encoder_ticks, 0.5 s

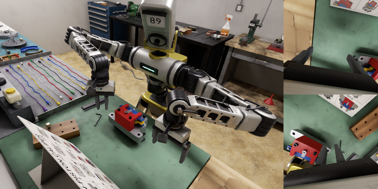R joints 115 20 -99 102 -68 86 36, 382 -25 168, 0 0 -100, 69 -72 0, 25. L joints 93 74 -77 121 100 -104 -133, 349 310 148, 0 0 -100, -1 -100 0, 110. Torso joints 361. Base. Camera 747 505 664, -63 -54 -56, -67 74 6
3351,2274,927,3212,1279,3021,2459,25,3112,2893,1173,3425,3180,866,540,110,361,0,0,2048

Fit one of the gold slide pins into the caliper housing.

3301,2369,895,3062,1224,3056,2231,32,3112,2893,1173,3425,3180,866,541,110,361,0,0,2048
